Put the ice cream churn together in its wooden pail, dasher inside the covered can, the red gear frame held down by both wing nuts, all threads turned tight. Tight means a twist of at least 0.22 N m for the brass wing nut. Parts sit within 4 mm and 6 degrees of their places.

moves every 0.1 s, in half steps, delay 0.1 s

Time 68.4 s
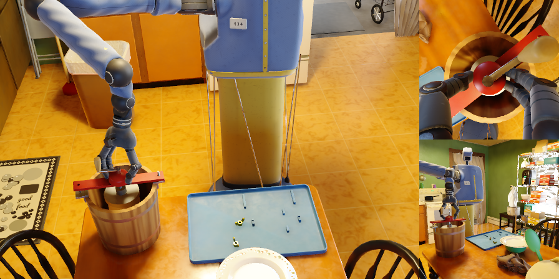C539 R404789561484593468412501548056t500460677i515538677m485538678e344675658

R501488504499500496500
R501482504500502494500
R501480504
R502484506499502496500
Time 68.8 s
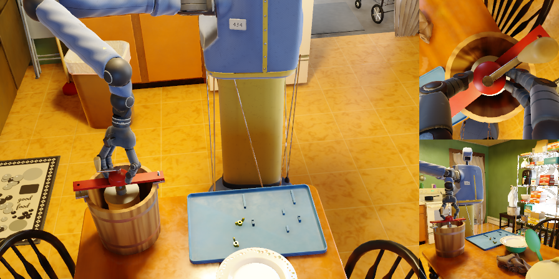C539 R404788561485593468413503549056t500460677i515538677m485538678e343675660

R504490505
R503492503499500498500
hold
hold
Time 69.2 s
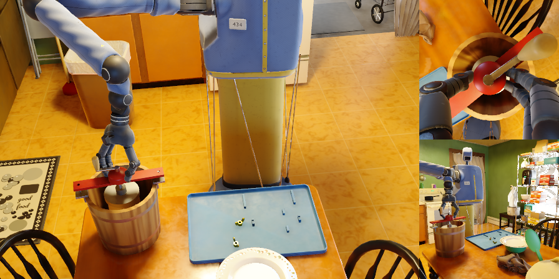C539 R404787561487593467413505549056t500460677i515538678m485539678e342675662

R501494504
R501496504499500498500
R501500502500500496500
R501502502500500496500
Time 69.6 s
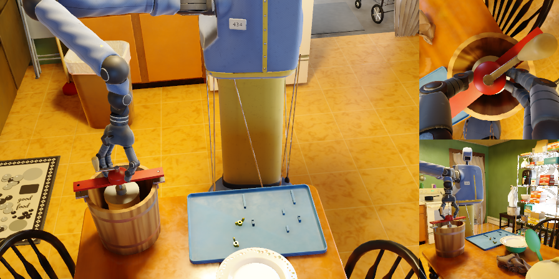C539 R404787561487594467413506549056t500460677i515538678m485539678e342676663

R501500502500500496500
R503498501
hold
hold
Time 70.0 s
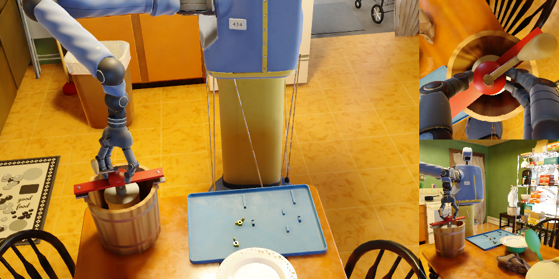C539 R403789561490594468413508549056t500460677i515538678m485539678e341678664

R503492503
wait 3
R501496504
R501500504
R503504503497500499500
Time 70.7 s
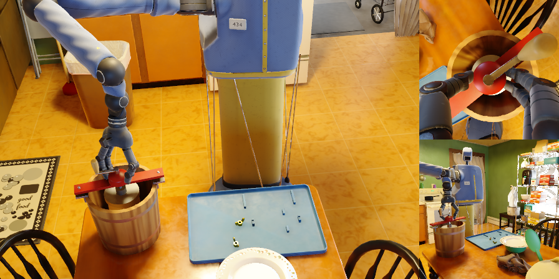C539 R403789561490594468413508549056t500460677i515538678m485539678e341678664

R503508503
R501506504497498499500
R503502501
R503496503498500501500
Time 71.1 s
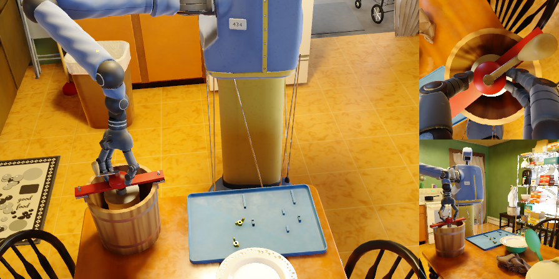C539 R403792561491594467413509549056t500460677i515538678m485539678e340680665

hold
hold
hold
R503498501t500514497i500489498m500489498
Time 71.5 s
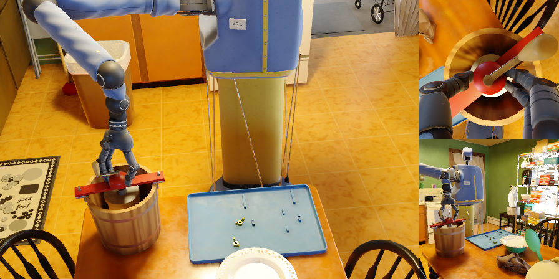C539 R403792561491594466413509549056t500460677i515538678m485539678e340680665

Rt500501500i500499500m500499500
Rt500499500i500501500m500502500
Rt500498500i500503500m500503500
Rt500497500i500503500m500503500
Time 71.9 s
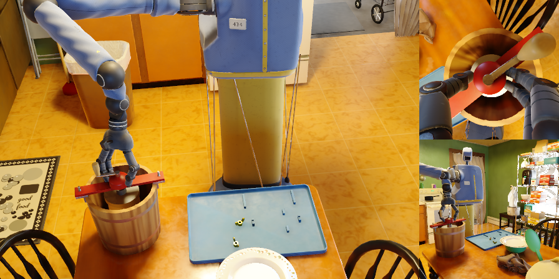C539 R404792561491594466413509549060t500458677i515540678m485541678e340680665

Rt500492500i500508500m500507500
Rm500507500
Rt500495500i500505500m500505500
Rt500499500m500501500
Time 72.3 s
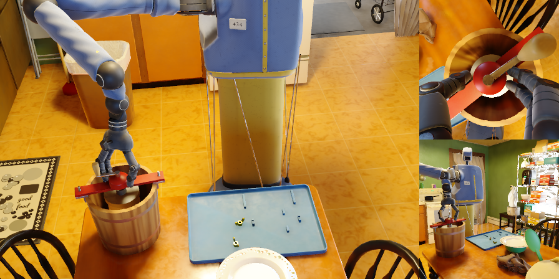C539 R403792561491594466413510549074t500451677i515547678m485548678e340680665

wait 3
R503484501
R503468503
R503444503e497482514
R503424503e497474516
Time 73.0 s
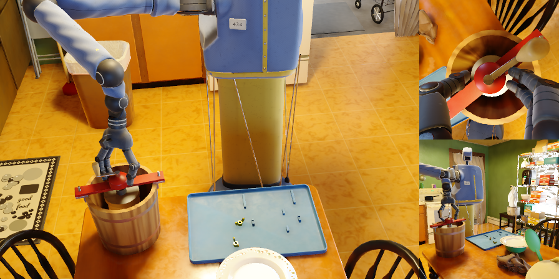C539 R403789561491594466413510549075t500451677i515547678m485548678e340679666

R504404500e499470515
R511400500503498501500e505466507
R528424496505494502500e514464486
R548454491506488504500t500504500i500496501m500496500
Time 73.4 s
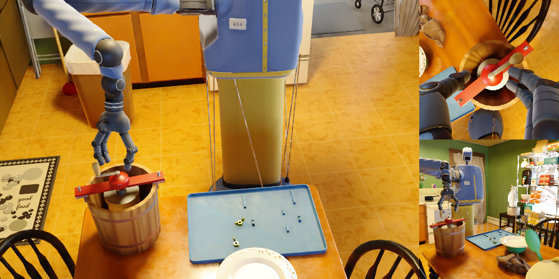C539 R404771561492594466413510548075t500451677i515547678m485548678e340672668

R567500485508482505500t500512500i500488501m500488500
R583532482510478505500t500512500i500488500m500488500
R592552483512476504500t500512500i500488500m500488500e552492412
R592558483512474504500t500513500i500487500m500487500e555494413
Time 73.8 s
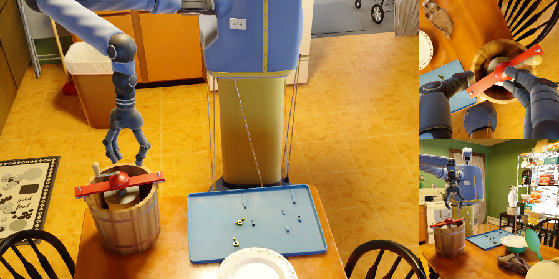C539 R417770558493595470407504537057t500460677i515539679m485539678e348666656

R592560483510474505500t500513500i500487500m500487500
R591562485510476503500t500502499i500498499m500498499
R595564486510474503500t500509497i500493498m500493498
R590564483510474503500t500504500i500496500m500496500e564518420
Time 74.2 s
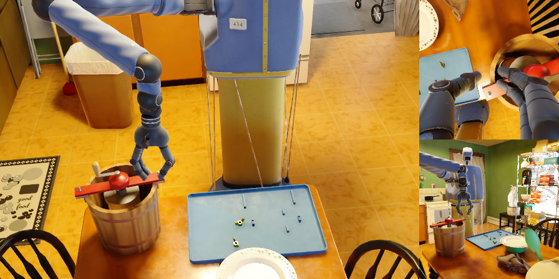C539 R437784554494597478402498519031t500473677i515526678m485526678e362666635

R590568483509474501500t500508498i500494499m500494499
R585568483509476501500t500514495i500488497m500488497
R584572485509478501500t500499501i500499501m500499501
R582574486506478500500t500503500i500497500m500497500
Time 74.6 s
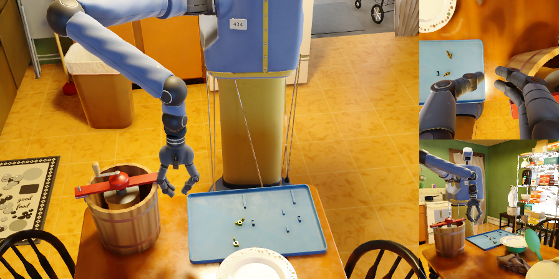C539 R456799550496599485400496500016t500481674i515520677m485520677e378671617

R581576487506476500500t500492504i500505502m500505502e569544440
R580576485508476499500e572542443
R582574484508478499500m500503501
R582574484506478500500t500498500
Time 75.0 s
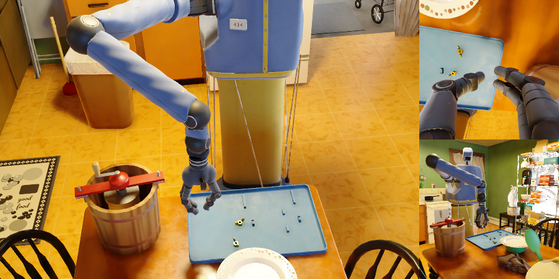C539 R474817546497600491402496482019t500479676i515520678m485520678e394679603

R580576485506476498500
R580576485507476497500
R570564488506480498500
R560552490504484499500
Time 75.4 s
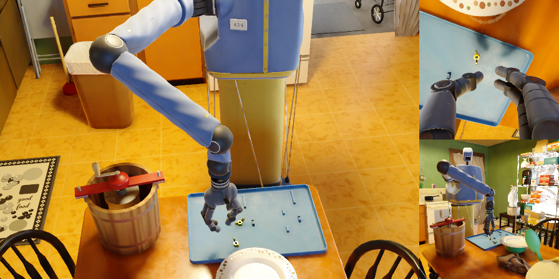C539 R491834542499600498406498465022t500477677i515521678m485522678e412691592

R542536493502490499500
R525522497501494497500
R511508500499496498500
hold
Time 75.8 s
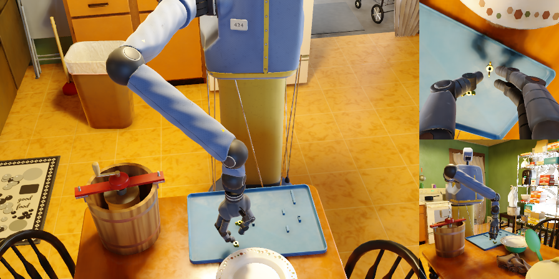C539 R501843540500600501410500457022t500477677i515521678m485522678e422698588

hold
hold
R503504501500502500500
R500514500500504500500
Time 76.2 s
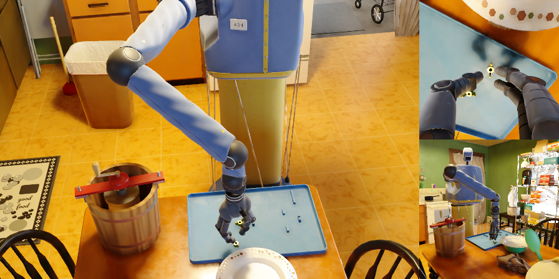C539 R501843540500600500410500456022t500477677i515521678m485522678e422698587

R500526500500506500500
R500534500
R501536502498502501500
R501530502498502501500
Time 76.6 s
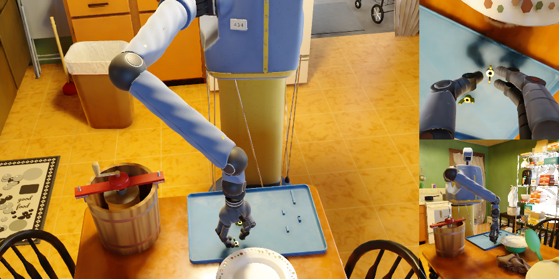C539 R501850540500600500409501459022t500477676i515521678m485522678e423702587

R501522502
R503512501
hold
hold
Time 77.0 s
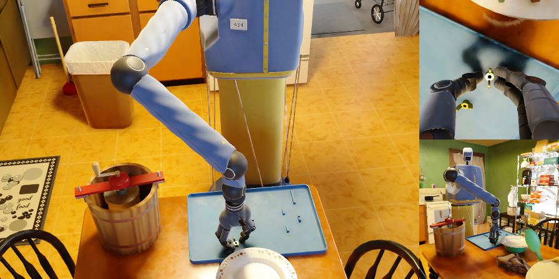C539 R501854540500600500408500460022t500477676i515521678m485521678e424705587

R503504501t500504500i500496500m500496500
R503500501
Rt500504500i500495500m500496500
Rt500504500i500496500m500496500
Rt500504500i500496500m500496500
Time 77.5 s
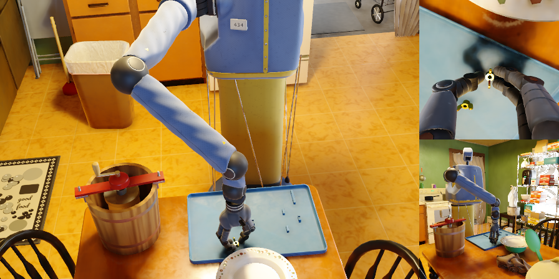C539 R501854540500600500408500460015t500480676i515518678m485518678e424705587

Rt500504500i500496500m500496500
Rt500504500i500496500m500496500
Rt500499500i500495500m500499500
Rt500502499i500499499
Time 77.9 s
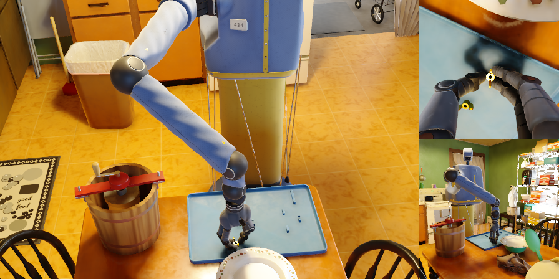C539 R501853540500600500408500460009t500483677i515514678m485515678e424705587

R499498503t500505498i500498499m500497499
R501494504t500508497i500497498m500496498
R501484504t500508497i500496498m500495498
R500468504i500495498
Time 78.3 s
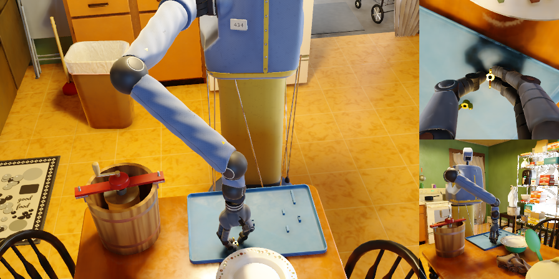C539 R501853540500600500408500460008t500484676i515513678m485514678e424705587

R488450509500506500500
R477436513500512500500e468460512
R461424521501516502500
R448416526501522502500
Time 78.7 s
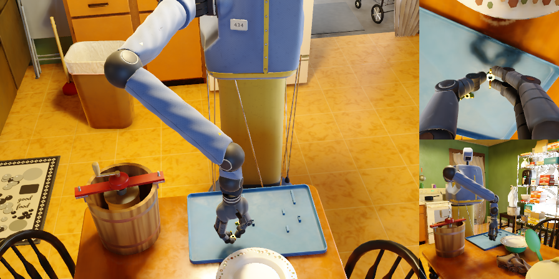C539 R498844541500600499407500464007t500484676i515513677m485514678e419699589

R439416531502526499500
R434416534502528499500
R430418535503530501500
R430416535503530501500e430456546
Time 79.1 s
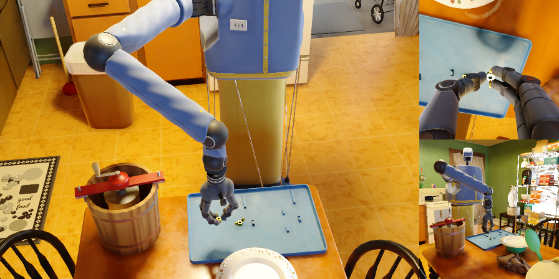C539 R485827548501600499402500481007t500484676i515513677m485514678e403688597

R432416536503530501500e429454550
R432418536503530501500e431458554
R431420537503530501500
R430418535501530502500
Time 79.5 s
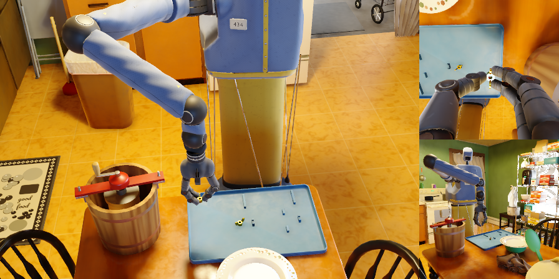C539 R470809555500600499400500504007t500484676i515513677m485514678e386678608

R428418536501530502500
R429422538503530501500
R425426539503532501500e435474572
R423432540503534501500e438472575
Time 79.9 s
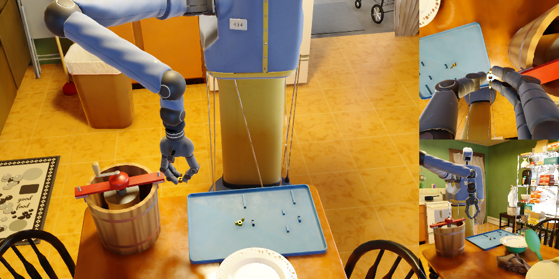C539 R454792563500600499403500526007t500484676i515513677m485514678e371671623

R428442536503532501500e453460569
R441456531503526501500e466464558
R459468522503518501500e475480541
R478480515503510501500
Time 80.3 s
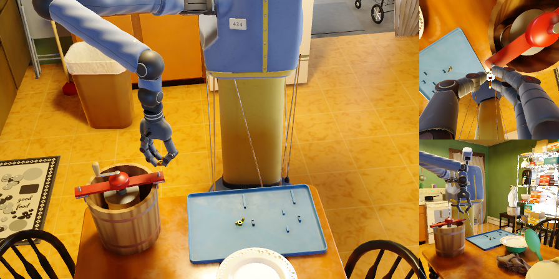C539 R438780570500600499412501547007t500484676i515513677m485514678e360663639

R491488505501506502500
hold
hold
hold
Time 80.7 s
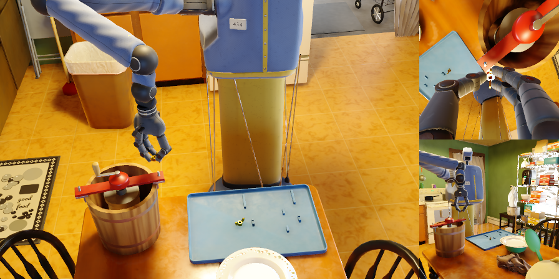C539 R435778572500600500415500552007t500484676i515513677m485514678e358662642

R504504499
R505514492
R507524485
R510530481
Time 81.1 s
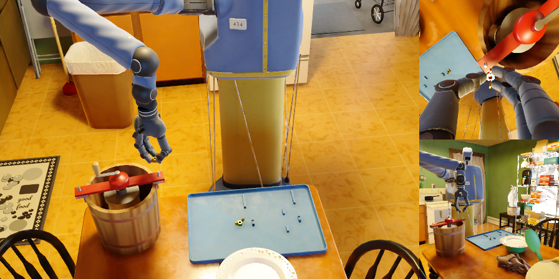C539 R435780571500600500415500552007t500484676i515513677m485514678e359663640

R508528486
R506522493
R504514499
R503512501
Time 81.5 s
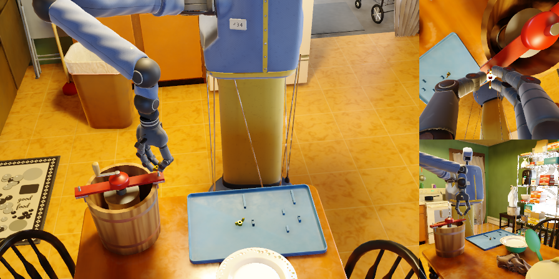C539 R436786567500600500415500552007t500484676i515513677m485514678e361666636

R501508504
R501506504
hold
hold
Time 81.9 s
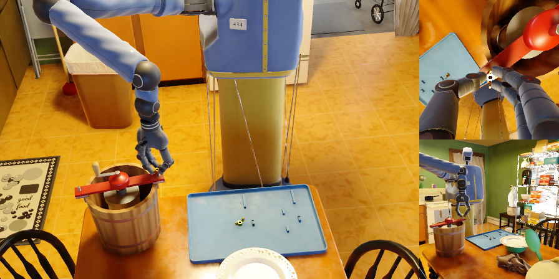C539 R436788567500600500415500552007t500484676i515513677m485514677e361667636

R503506501t500509497i500494498m500493498
R503510501t500510496i500493497m500492497
R503510503t500503499i500498499m500497499
Rt500499500i500501500m500501500
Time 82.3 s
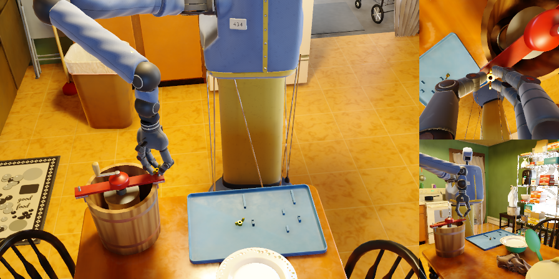C539 R436789567500600500415500552006t500485676i515513677m485513677e361667636

Rt500497500i500502500m500502500
Rt500496500i500503500m500504500
Rt500496500i500504500m500505500
Rt500488501i500514501m500514501
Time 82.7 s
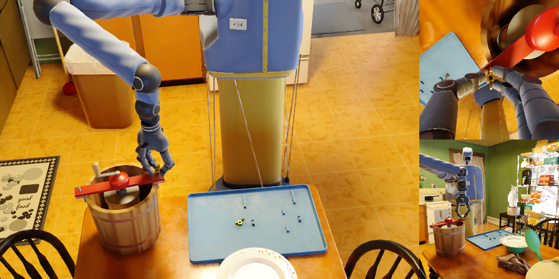C539 R436790567500600500415500552011t500482676i515515677m485516677e361668635

hold
hold
hold
Ri500502500
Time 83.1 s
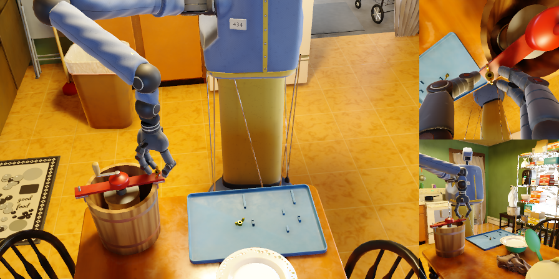C539 R436790567500600500415500552035t500471677i515528678m485528678e361668636

Rt500499500
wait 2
R501496504
R498494505
R496494506
R496494506
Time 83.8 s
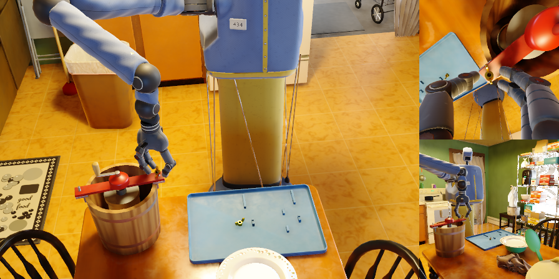C539 R436790568500600500415500552038t500469677i515529678m485529678e360668636

R493492505e495496508
R476494494e492498512
R457494488e484506519
R450498504e473510531
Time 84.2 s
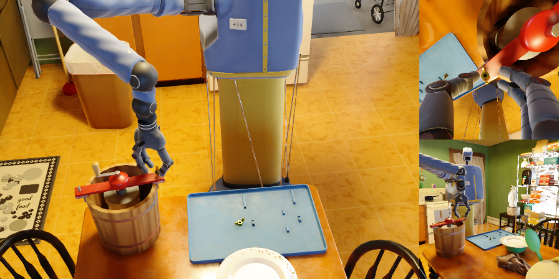C539 R433789567500600500414500552038t500469677i515529678m485529678e359667638

R457498527
R479498546
R503496554
R531496542
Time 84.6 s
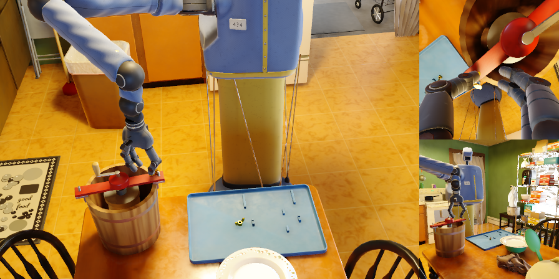C539 R424789572500600500415500552038t500469677i515529678m485529678e353669646

R549498522
R554498495
R545500472e531492458
R518500457e526494467
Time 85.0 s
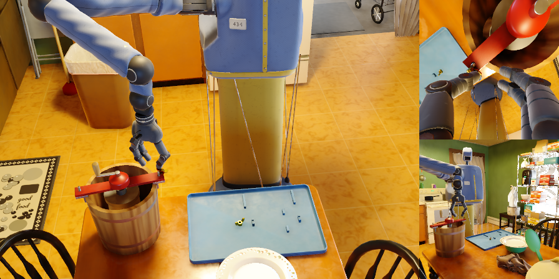C539 R432789576500600500415500552037t500470676i515529678m485529678e355669643

R494498455e513500482
R490496474
R497496493
hold
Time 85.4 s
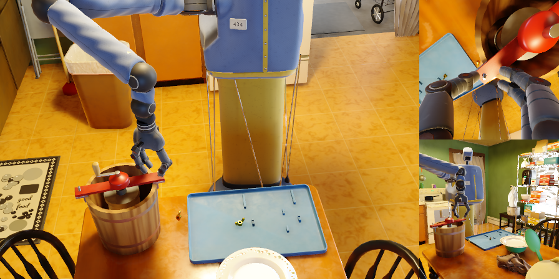C539 R433790568500600501415499552038t500469677i515529678m485529678e359667638

R503496503
hold
hold
hold
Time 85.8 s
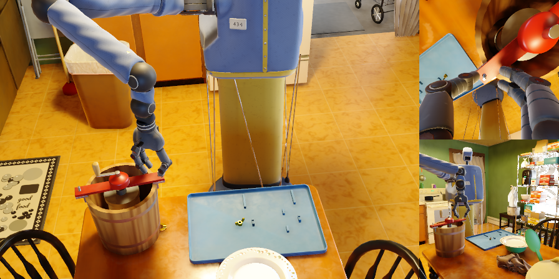C539 R433789568500600500415500552038t500469677i515529678m485529678e359667638

R480498497
R458498497
R454496515
R467496538
